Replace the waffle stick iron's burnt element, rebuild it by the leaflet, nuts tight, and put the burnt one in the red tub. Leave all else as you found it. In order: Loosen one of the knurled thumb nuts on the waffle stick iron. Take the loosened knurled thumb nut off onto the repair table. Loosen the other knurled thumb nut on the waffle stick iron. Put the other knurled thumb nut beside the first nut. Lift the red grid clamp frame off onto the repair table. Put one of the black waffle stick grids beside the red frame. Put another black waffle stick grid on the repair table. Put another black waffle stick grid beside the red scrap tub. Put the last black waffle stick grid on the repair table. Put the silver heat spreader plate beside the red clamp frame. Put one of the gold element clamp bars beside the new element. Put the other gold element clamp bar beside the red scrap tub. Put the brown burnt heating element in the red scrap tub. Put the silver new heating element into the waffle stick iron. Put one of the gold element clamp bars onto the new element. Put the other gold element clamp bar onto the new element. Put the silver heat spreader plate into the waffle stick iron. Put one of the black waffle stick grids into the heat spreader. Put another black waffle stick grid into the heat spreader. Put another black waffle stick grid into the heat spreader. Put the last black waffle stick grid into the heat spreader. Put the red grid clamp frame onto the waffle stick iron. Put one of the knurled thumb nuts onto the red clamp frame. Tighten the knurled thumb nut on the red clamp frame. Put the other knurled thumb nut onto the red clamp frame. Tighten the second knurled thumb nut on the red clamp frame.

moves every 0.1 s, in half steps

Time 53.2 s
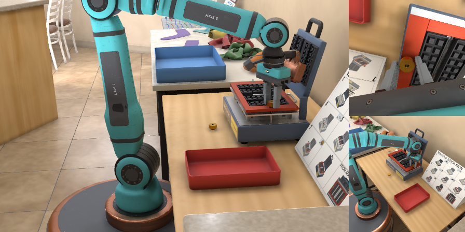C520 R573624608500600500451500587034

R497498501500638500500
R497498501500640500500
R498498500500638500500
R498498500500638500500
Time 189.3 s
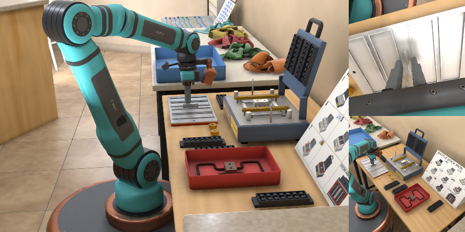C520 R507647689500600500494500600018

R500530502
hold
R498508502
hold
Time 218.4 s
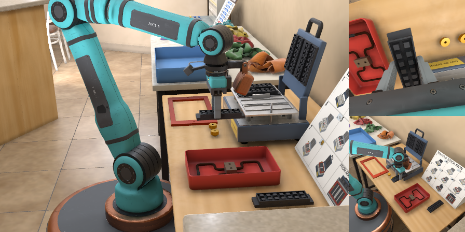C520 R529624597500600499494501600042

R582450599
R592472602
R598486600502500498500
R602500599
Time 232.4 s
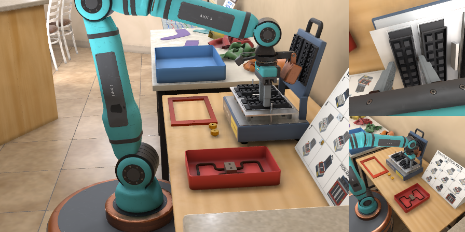C520 R569624619500600500492500600049

R469418516500464498500
R448424528500456500500
R426442540500452500500
R413466547500452500500
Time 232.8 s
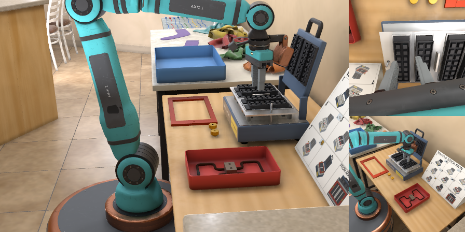C520 R564613622500600500473500596036

R405488550500452500500
R400504551500452500500
R401516550500450500500
R402524550502450501500
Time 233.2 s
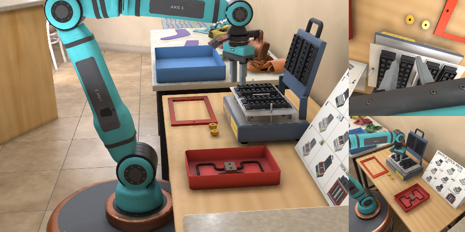C520 R549611630501600499448501585036

R403530551502450501500
R405534550502452501500
R405538549500452500500
R406540549500452500500
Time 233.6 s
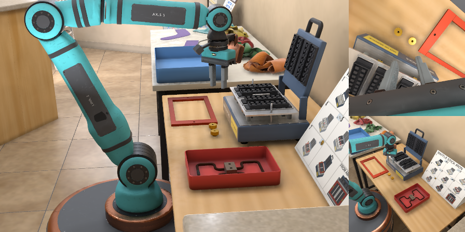C520 R531617639501600500423501564036

R408542549501452502500
R409544549501452502500
R410546549501452502500
R410548548501450502500
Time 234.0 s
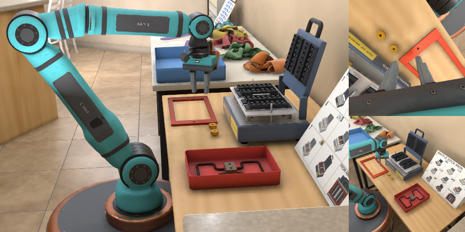C520 R516624647501600499409501541036

R411550546501450502500
R413552546503452501500
R417554546502454501500
R423554542502456502500
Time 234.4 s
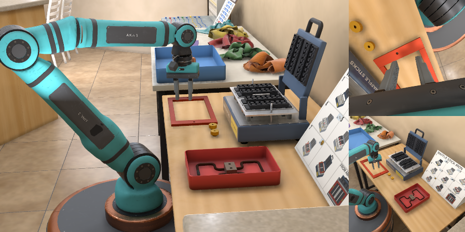C520 R501633655501600499401501514036

R438548535502462502500
R458540525502470502500
R476526516
hold
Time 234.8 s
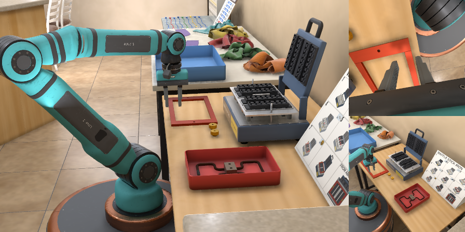C520 R493640659500600500400500495036

R496504504500498500500
hold
R500500502
hold
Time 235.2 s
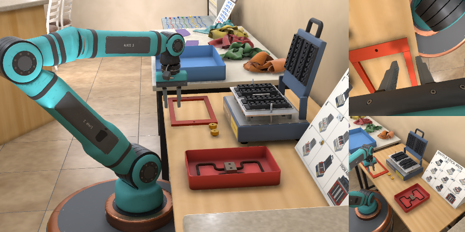C520 R493640659500600500400500494036

R499494510
R498484524
R497470546
R498458570
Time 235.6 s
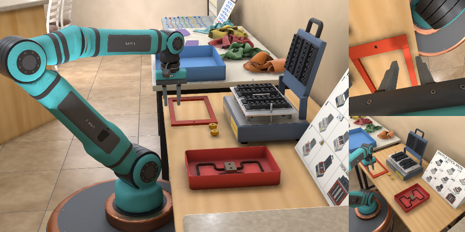C520 R492638662501600500400501494036

R496454594
R495462612
R493492614
R492536598
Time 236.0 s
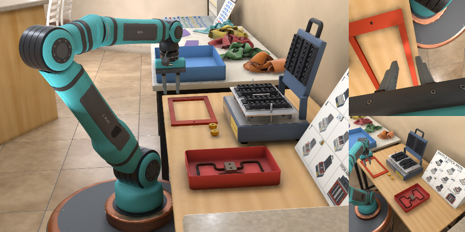C520 R492633678501600499400501494036

R493576574
R495600546
R498598526
R499582510
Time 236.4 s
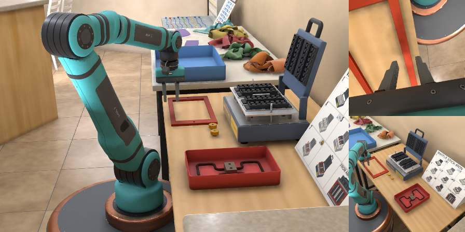C520 R491646688500600499400500494036

R500560504
R498540502
R498526502
R498514500
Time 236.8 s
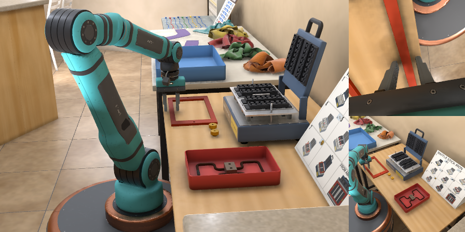C520 R491655688500600500400500494036

R500506500
hold
R500500502500500500464
hold
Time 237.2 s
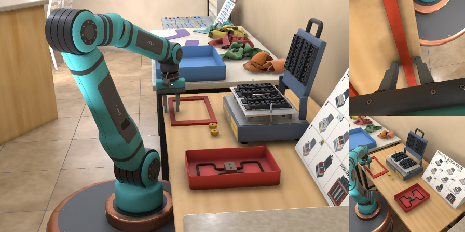C520 R491656688500600500400500494032

hold
hold
R498498500
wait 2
R500478500
R502454500
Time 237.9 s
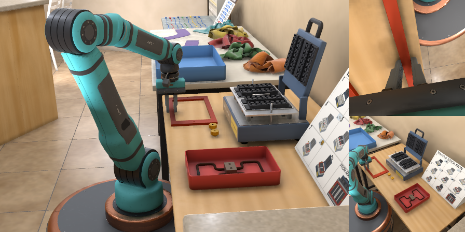C520 R491656688500600500400500493019

R508416497
R517386491
R529374480
R544374469
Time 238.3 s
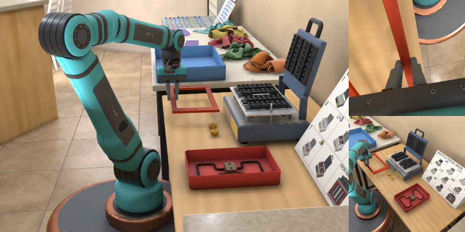C520 R493640687499600500400499494019

R561386454
R576400445
R584420437
R588436436
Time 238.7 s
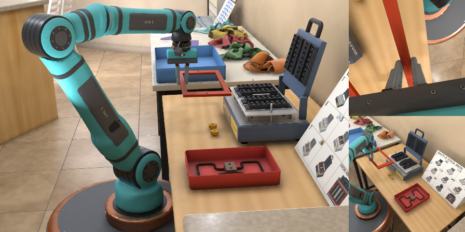C520 R504623678499600501400499493019

R593450432
R597462428
R603472425
R607478421
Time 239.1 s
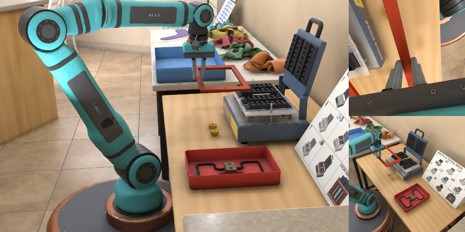C520 R519616667499600501400499493019

R612486419
R612492417
R612500417
R610506419
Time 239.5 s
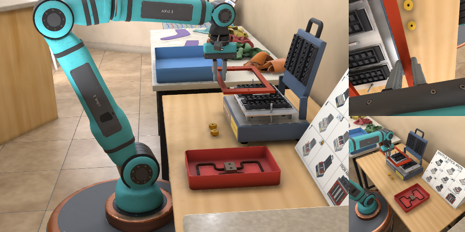C520 R535615655499600501400499493019

R595512428
R572518445
R544516465
R521510483
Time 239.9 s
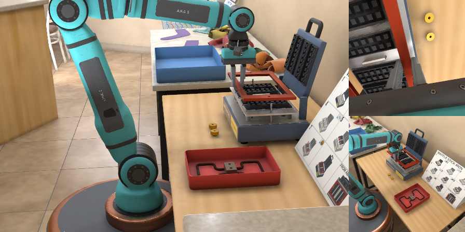C520 R551618643499600500400499494019

R508502495
hold
hold
R500504500
R500512498500500496500
